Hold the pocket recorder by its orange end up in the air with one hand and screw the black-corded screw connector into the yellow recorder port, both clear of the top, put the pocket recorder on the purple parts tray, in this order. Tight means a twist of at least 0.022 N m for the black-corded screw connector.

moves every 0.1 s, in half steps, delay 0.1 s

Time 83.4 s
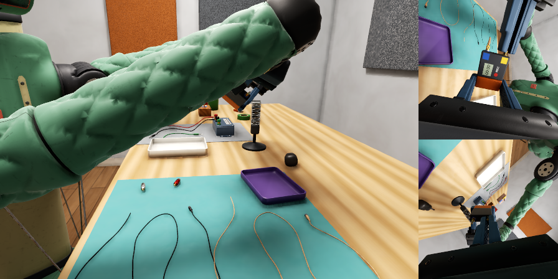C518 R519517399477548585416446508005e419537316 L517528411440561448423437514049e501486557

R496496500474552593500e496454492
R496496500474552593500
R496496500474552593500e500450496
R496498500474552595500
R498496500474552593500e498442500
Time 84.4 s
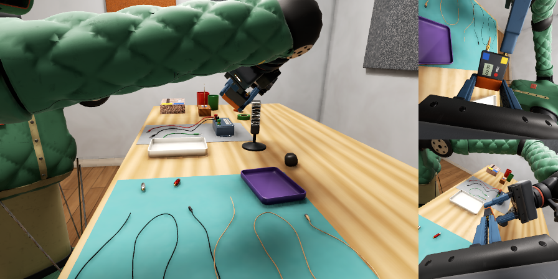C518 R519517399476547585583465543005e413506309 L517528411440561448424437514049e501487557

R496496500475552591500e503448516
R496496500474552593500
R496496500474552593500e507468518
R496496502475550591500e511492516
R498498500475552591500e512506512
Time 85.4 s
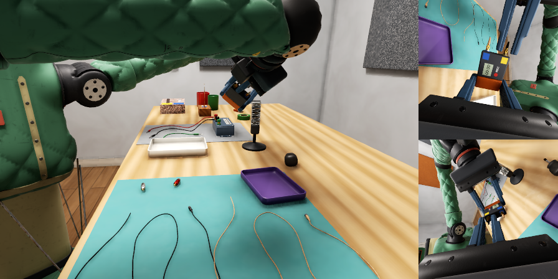C518 R519517399477548585560576474013e411494310 L517528411440561448424437514049e501487557

R498498500509480464500
R498498500519460429500
R496498500523450411500
R496498500526448407500e518572507
R496496500526448407500
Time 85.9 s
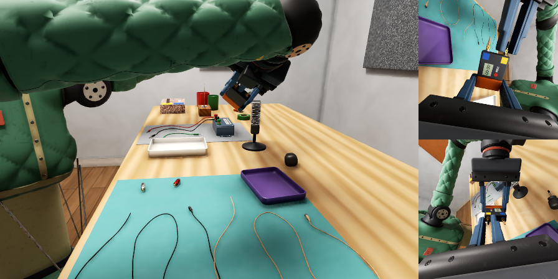C518 R519517399477548585592540503013e413503309 L517528411440561448424437514049e501487557

R496496502526446405500e521566517
R496498502526448407500
R496496500526448407500e523562521
R498496500526448407500
R496496500526446407500e521554527
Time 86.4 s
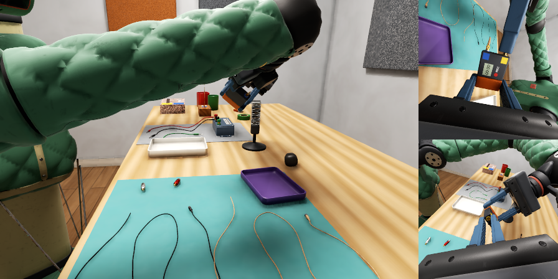C518 R519517399477548585572450548013e416521310 L517528411440561448424437514049e501486557

R496500502526446407500
R496496500526448407500
R498496500526448407500e517548529
R496498500526448407500
R496496502524448407500
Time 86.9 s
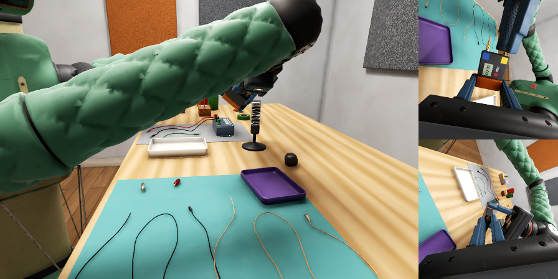C518 R519517399477548585485412545013e419534314 L517528411440561448424437514049e501486557

R496498502523450409500
R498496502526448407500e519538535
R498498502526446407500
R496496500526446405500
R496496500526448405500e517534535
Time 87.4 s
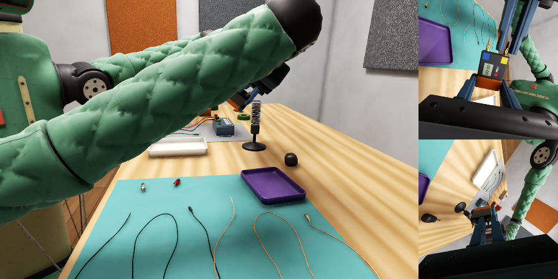C518 R519517399477548585412452503013e422545321 L517528411440561448424437514049e501486557

R496496500524448407500
R496496500524448407500
R496498502526448407500e515528535
R496498502525448409500
R496498500525448409500
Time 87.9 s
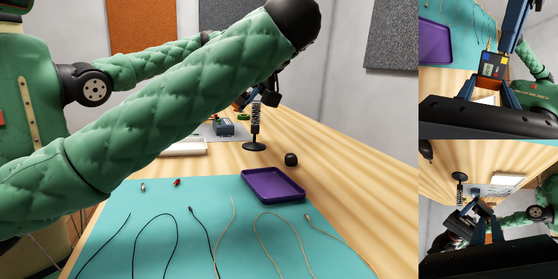C518 R519517399477548585411525462013e424551326 L517528411440561448424437514049e501486557

R498496502523450409500e508498512
R498496502523450409500e504492504
R496494498523450411500
R496498500516466441500
R498498500507486474500
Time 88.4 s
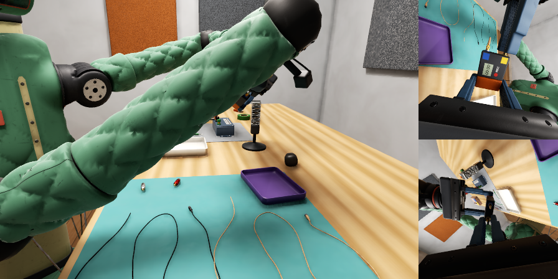C518 R519517399477548585481583448013e425555330 L517528411440561448423437514049e501487557

hold
R496496500500500500487
hold
hold
hold
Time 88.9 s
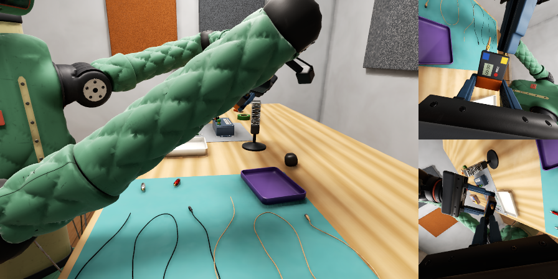C518 R519517399477548585484584448005e425555331 L517528411440561448424437514049e501486557

hold
hold
R496496500491520536500e497472482
R496496500481540571500
R496496500475552589500e493460472
R496496502475552589500
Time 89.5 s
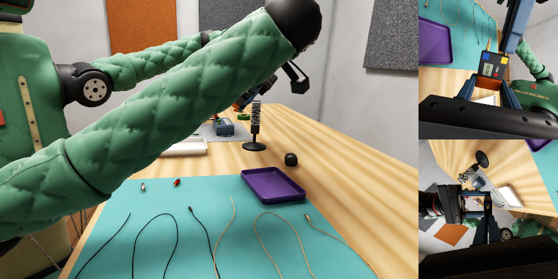C518 R519517399477548585442563449005e423550325 L517528411440561448423437514049e501486557

R498496502475552591500
R498496502474552593500e499462486
R496498500475550591500
R496498500477550589500e497460484
R496496500477550589500
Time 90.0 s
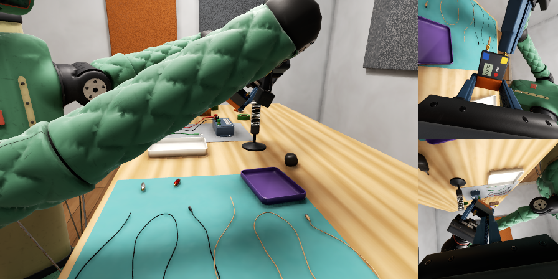C518 R519517399477548585403487481005e421541319 L517528411440561448423437514049e501486557

R496496500474552593500
R496496502475552591500e498460490
R496498502475550591500
R496496500475550591500e498450492
R496496500475550591500
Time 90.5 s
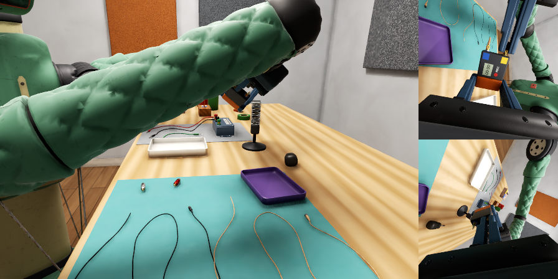C518 R519517399476548585446421529005e418531313 L517528411440561448423437514049e501486557

R496496500475552591500
R496498502475550591500e500452498 Le504496490
R496498500475552591500
R496496502475552591500
R496496502475550589500e502448506
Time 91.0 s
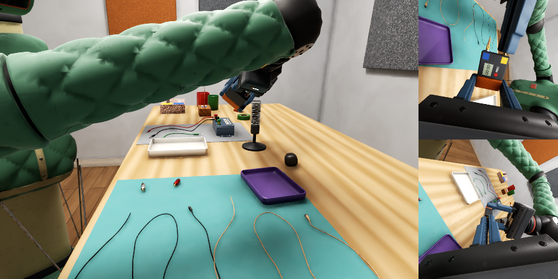C518 R519517399477548585535423553005e415518309 L517528411440561448423437514049e500486557

R496496502475550591500
R496496502474552593500e502444510
R496498502475552591500
R496496500477550591500e503446516
R496496500477548587500
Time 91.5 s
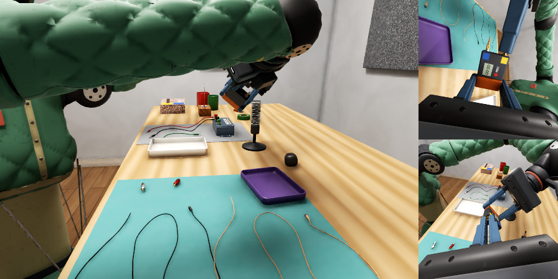C518 R519517399476547585594489532005e413502309 L517528411440561448423437514049e500486557

R496496502479544577500e511488514
R496496502482536561500e516534509
R496498500486530554500e518560507
R496498500486528552500e522568511
R496498500486528552500e522566513
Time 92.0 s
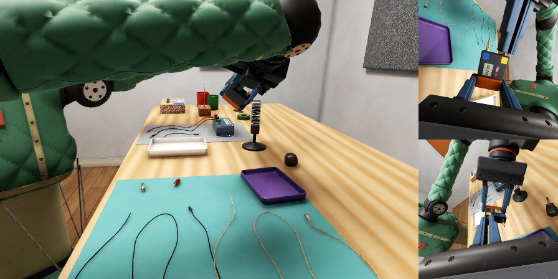C518 R519517399477548585589546499005e413506309 L517528411440561448424437515049e500486557

R496496502486530552500e518546513
R496496502488530552500
R496496502488528550500
R496496500491518532500
hold
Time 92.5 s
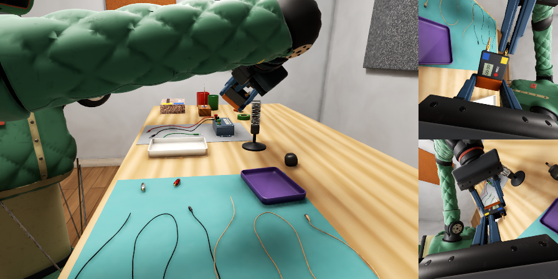C518 R519517399477548585560575474005e413508308 L517528411440561448424437514049e500486557

hold
hold
R496496500500500500513
R496496502
hold
hold
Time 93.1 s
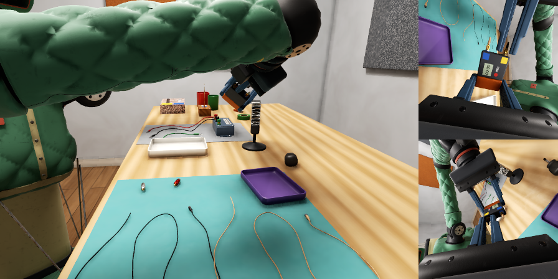C518 R519517399477548585559576473018e413508308 L517528411440561448424437514049e500486557

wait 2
R498492492
R501486480
R495466462
R484442443e494478496
R468430447e483472485 L500498498502500498500
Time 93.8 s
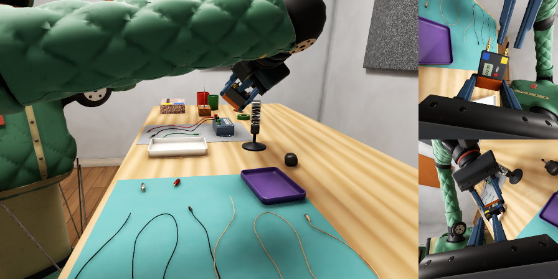C518 R519515395477548585559576473018e413507308 L517528411440561448424437514049e500486557

R451438472e477476479 L506502490504498494500
R448456498e481488481 L515508483513496486500
R460474506e488496490 L525514475525494475500
R476486505e502502500 L533518469535490465500e501384414
Re510506508 L535522465540488459500e498378398
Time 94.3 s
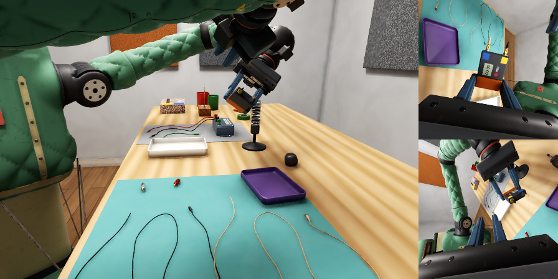C518 R509502390477548585559576473018e404500300 L522531407450574454416446504049e500468546

R496496502 L535526467540488459500
L535530467540488457500
L535532467540488459500
L531538469535490463500
L527544471529492471500
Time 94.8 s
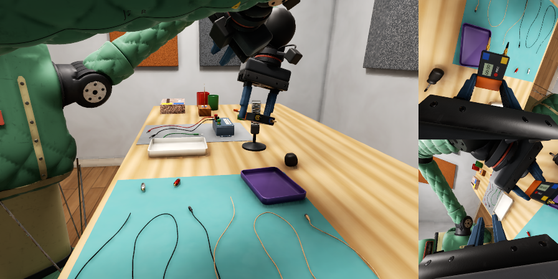C518 R509502390477548585559576473018e404500300 L530539399480596479404477483049e495442521

L527550475523494475500e489448357
L525562477517496481500e495464364
L517574479510498488500e509490380
R496496500 L509574484504498494500e521514411
L504564492e526524437
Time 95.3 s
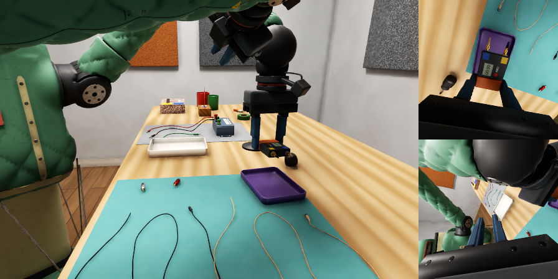C518 R509502390477548585559576473018e405500300 L538556392500600498403499476049e492428486

L500540498e525524465
L498524500e523522477
L496508500e519520483
Le517518485
hold
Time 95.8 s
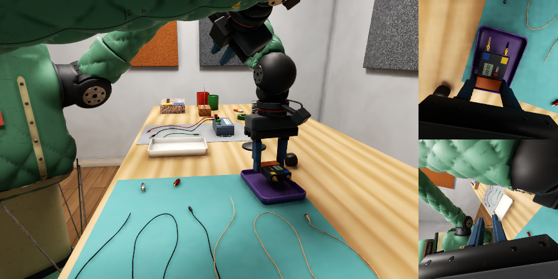C518 R509502390477548585559576473018e404500300 L538565391501600498403500475049e494430482

L498496500
hold
hold
L496498500
L494500498498502502500
L492504498
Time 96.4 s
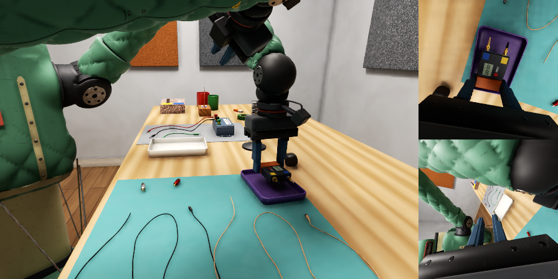C518 R509502390477548585559576473018e405500300 L538566391501600498403500476049e494430482

L490506498
L490506498
L492504498
L494506500
L496506500
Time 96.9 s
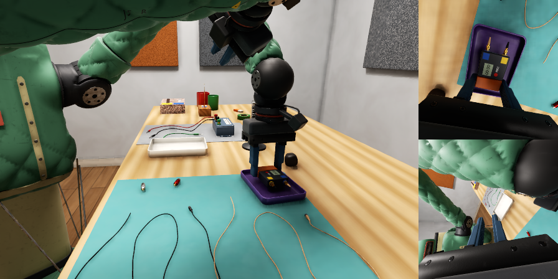C518 R509502390477548585559576473018e405500300 L537568390500600497403499476049e496431482

L498506502e515516481
L500506500e515516483
L498504500e517518485
L498502500e517518487
L496500500e515516487
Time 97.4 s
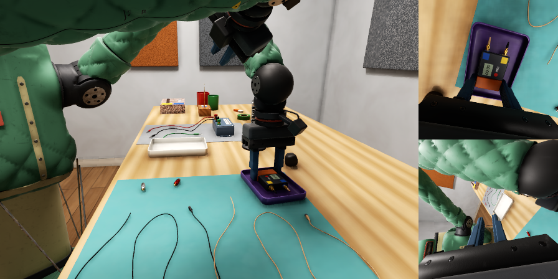C518 R509502390477548585559576473018e405500300 L537571390500600497403499476049e496432480

L498502500500500502500e515516487
L498502500e517518487
L498500502
L496496500
hold
hold
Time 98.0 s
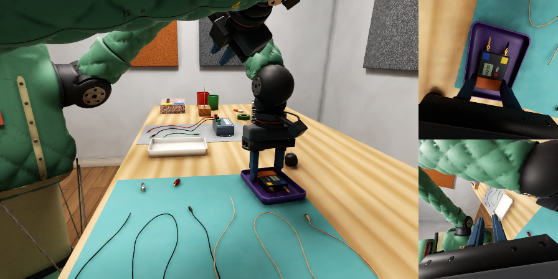C518 R509502390477548585559576473018e405500300 L537571390499600497403498476049e497432480

hold
hold
hold
L498498500500500500512
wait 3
L498490502
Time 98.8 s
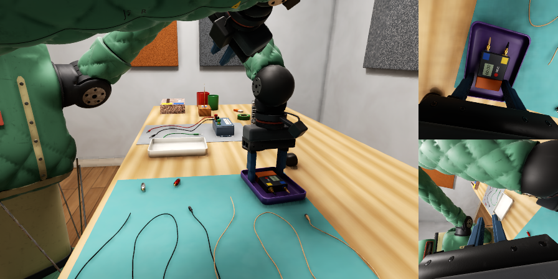C518 R509502390477548585559576473018e405500300 L537571390498600497403498476061e497433480

L498478502
L498456500
L498426500e493494524
L498404502e493494538
L496396502e492494540
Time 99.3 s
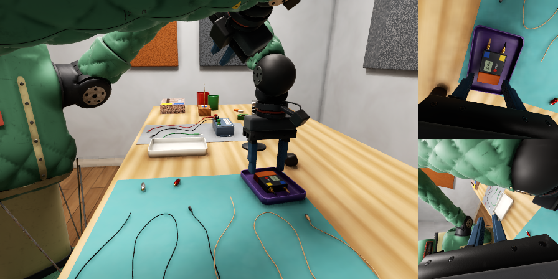C518 R509502390477548585559576473018e405500300 L537561391499600497403498476061e493429487

L498402502e495498536
L498418500e499504524
L500438500e503506514
L498458500
L496476500
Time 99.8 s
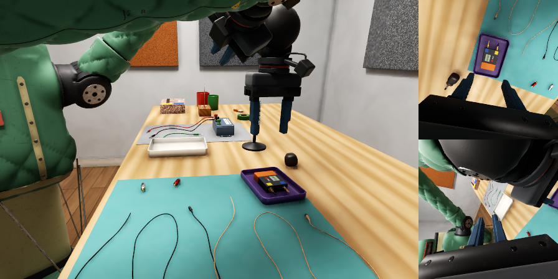C518 R509502390477548585559576473018e405500300 L537541391499600497403498476061e490427496

L496488502
hold
L498496500
hold
hold
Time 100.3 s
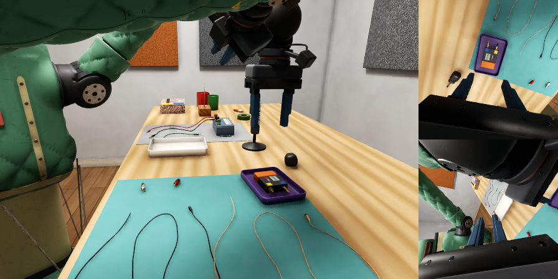C518 R509502390477548585559576473018e405500300 L537539391498600497403498476061e489427496

hold
hold
hold
hold
hold
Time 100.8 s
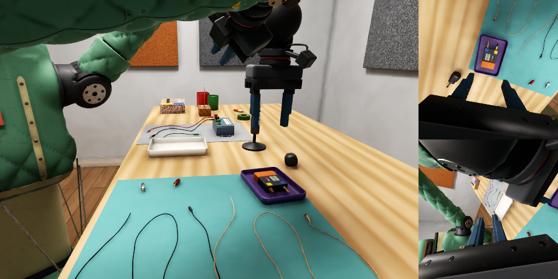C518 R509502390477548585559576473018e405500300 L537539391498600497403498476061e489427496

done
